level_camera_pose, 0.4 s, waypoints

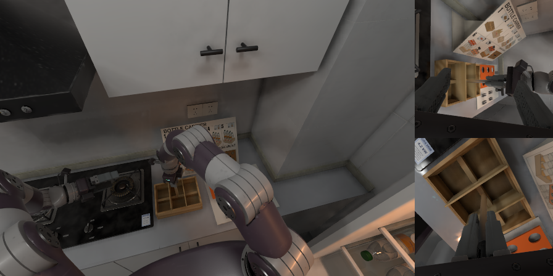R -152 776 442, 0 100 0, 14 0 99, 12. L -388 666 393, 66 43 62, 58 -82 -5, 94. Base. Head -16 47. Camera 1747, 0 73 69, 100 0 0
R462694360500600500514500599012 L403667348566543562558418495094 B500500500 E500500

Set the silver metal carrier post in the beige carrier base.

R462695360500600501557499582024
